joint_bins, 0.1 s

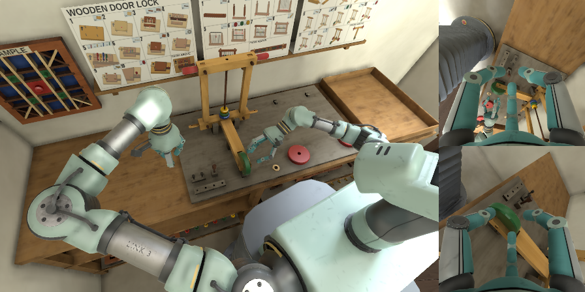R joints 38 48 -50 103 122 -71 35, 446 -113 966, -1 81 -58, 96 16 22, 52, tips 0 -40 147, 27 15 147, -27 16 147. L joints 106 46 -92 107 142 -117 -34, 470 228 1165, 0 0 -100, 71 71 0, 28, tips 0 22 146, 19 -11 146, -19 -11 146. Torso joints 471. Base. Camera 69 275 1780, 49 -28 -83, -48 -88 2

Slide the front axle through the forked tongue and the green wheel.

142 122 118 129 121 119 152 65 128 131 128 130 129 128 126 129 128 128 128 128 128 128 128 128 49 128 128 128 128 128 128 128 128 128 128 128 128 128
